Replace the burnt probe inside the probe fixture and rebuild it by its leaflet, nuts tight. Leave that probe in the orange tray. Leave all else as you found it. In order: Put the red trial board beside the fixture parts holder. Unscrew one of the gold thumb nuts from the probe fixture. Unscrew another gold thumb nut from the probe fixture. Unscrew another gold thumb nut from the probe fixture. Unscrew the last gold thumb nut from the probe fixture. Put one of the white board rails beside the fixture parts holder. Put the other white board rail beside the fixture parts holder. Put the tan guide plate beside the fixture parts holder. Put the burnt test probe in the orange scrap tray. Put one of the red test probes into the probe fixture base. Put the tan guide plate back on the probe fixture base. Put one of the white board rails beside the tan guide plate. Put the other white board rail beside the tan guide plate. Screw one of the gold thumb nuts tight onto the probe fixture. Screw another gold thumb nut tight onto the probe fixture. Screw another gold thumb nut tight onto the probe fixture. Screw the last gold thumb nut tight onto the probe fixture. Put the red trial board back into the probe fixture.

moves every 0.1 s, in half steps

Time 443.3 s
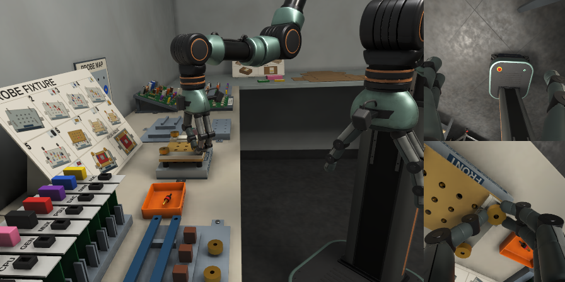C520 R487564422500600500549500413014t500484645i512515646m488516646e550505472 L561556355500600500440500580126t500575645i512426647m488426647e624512402

R504496501500614500500t500519492m500486495
R504496499500616500500
R504496499500616500500
R504498499500614500500t500518492i500487495
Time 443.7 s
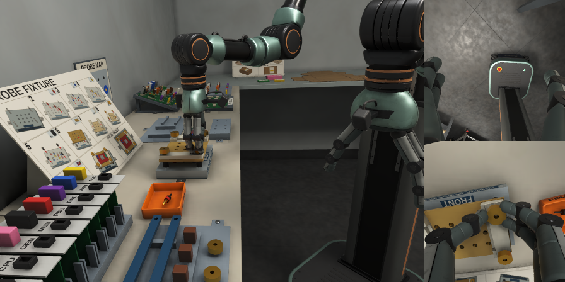C520 R488564422500600500467500405014t500484645i512515646m488516646e550506472 L561556355500600500440500580126t500575645i512426647m488426647e624512402

R504498499500616500500m500487495
R502496500500616500500t500517492i500488495
R502498500500616500500t500516493m500488496
R502498500500616500500
